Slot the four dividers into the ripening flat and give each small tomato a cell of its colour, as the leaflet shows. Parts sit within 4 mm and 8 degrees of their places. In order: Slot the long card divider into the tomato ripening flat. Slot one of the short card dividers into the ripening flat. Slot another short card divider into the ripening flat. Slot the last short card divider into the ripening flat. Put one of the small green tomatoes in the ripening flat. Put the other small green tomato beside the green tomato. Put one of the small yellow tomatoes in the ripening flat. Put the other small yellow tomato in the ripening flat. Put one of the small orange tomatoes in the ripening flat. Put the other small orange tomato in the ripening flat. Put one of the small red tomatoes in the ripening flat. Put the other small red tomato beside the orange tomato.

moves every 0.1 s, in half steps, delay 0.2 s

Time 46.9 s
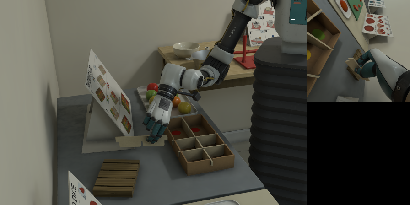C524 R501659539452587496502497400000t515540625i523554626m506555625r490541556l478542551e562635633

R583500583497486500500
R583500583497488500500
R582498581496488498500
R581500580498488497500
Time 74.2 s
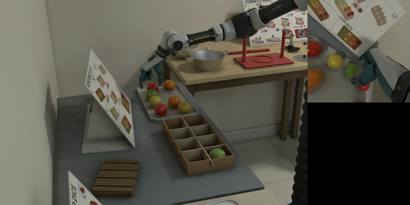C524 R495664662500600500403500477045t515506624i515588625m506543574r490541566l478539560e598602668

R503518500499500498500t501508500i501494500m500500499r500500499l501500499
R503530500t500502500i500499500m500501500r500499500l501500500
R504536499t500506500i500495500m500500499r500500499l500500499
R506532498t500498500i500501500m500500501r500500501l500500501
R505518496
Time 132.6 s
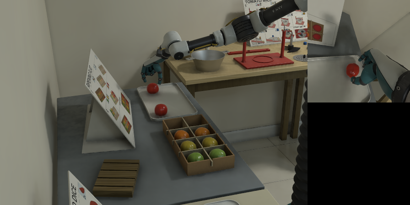C524 R496669682500600499411500545040t515509625i515584625m506543573r490540566l479539559e598606662

Rt500498500
R506498498
hold
Rt500505500i500495500
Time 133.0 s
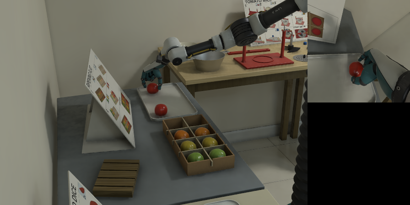C524 R495674682500600499411500545040t515509624i515585625m506543574r490540566l479539560e596607659

hold
Ri500495500
Rt500504500i500495500
Rt500499500i500499500
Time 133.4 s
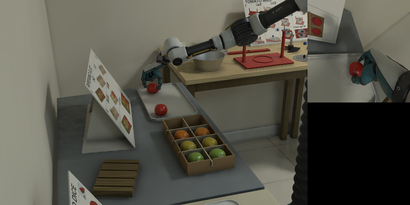C524 R496674682500600499411500545034t515513624i515580626m506543574r490540566l479539560e597607659

Rt501504500i501495500m500500499r500500499l500500499
Rt501509499i501491499m500500497r500500497l501500497
Rt501512499i501489499
Rm500500497r500500497l501501497
Rt501513498i501488498m500500497r500500497l501500497
Ri501488498m500500497r500500497
Rm500500497r500500497l500500498
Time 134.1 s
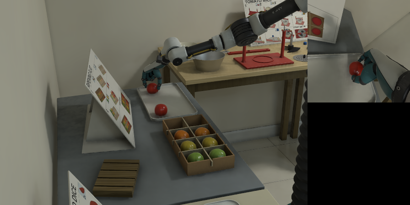C524 R496674682500600499411500545031t515514624i515578626m506543571r490540563l479540557e597607659

Rt500512499m500500497r500500497l500500498
hold
Rm500500497r500501497l500501498
hold
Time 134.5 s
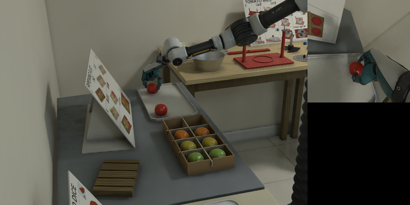C524 R496674682500600499411500545030t515515624i516577625m506543566r490540559l479539553e597607659

R507494500
Rm500501498r499501499l500501499
hold
hold
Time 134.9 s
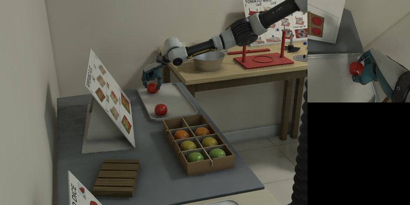C524 R496674682500600500411500545030t515515624i516577625m506544564r490541557l479541552e597607660

R506488498t501512499r500502499
R506482498
R504468499
R504456499
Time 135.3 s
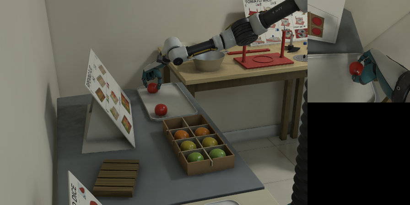C524 R496672682500600499411500545030t515515625i516577625m506544563r490543556l478541551e598607661

R505444496
R507438492
R515444474
R524458452500502500500
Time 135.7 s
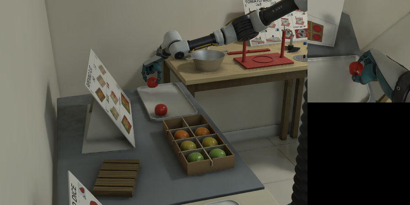C524 R496663682500600500411500545030t515515625i516577625m506544563r490543556l478541551e600603669

R534476425
R541488408500502500500
R546496397500502500500
R546498394499504498500
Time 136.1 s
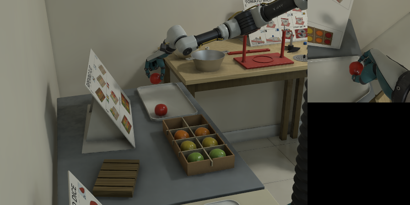C524 R502658668499600500411499546030t515515625i516577625m506544563r490543556l478541551e604602676

R546498394
R547496391500502500500
R546496394500502500500
R545498392
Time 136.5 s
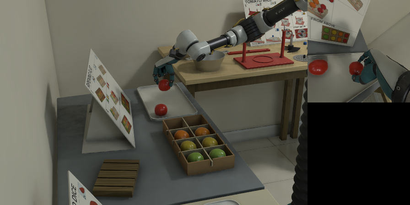C524 R512658646499600500412499548030t515515625i516577625m506544563r490543556l478541551e608611671

R545498392500502497500
R545498395502504499500
R544498394t502512498m500501500
R546498394500502500500
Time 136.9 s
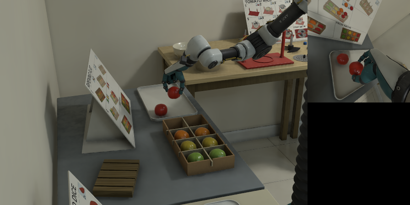C524 R521658625499600500413499550030t515515625i516577625m506544563r490543556l478541551e612625653

R545496395500502500500
R545496395500502500500
R544498401500502500500
R541498408500502500500
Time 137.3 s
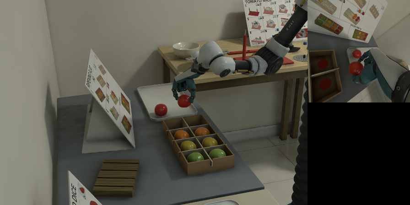C524 R531658603499600500414499551030t516516624i516577625m506545563r490543556l478541551e619633630

R532498429
R521498455499502498500
R512496479
R505496494
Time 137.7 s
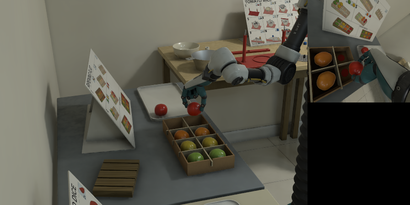C524 R537658587500600501415499552030t516516624i516577625m506545563r490543556l478541551e624635614

hold
hold
hold
hold
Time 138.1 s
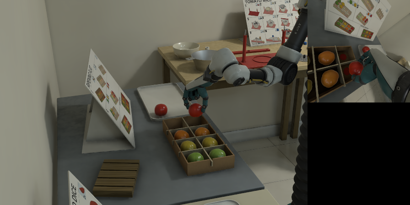C524 R538658587500600500415500552030t516516624i516577625m506545563r490543556l478541551e624634613

hold
R500498500
R498500501
R501498502
R503496500
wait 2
R504508499501500502500
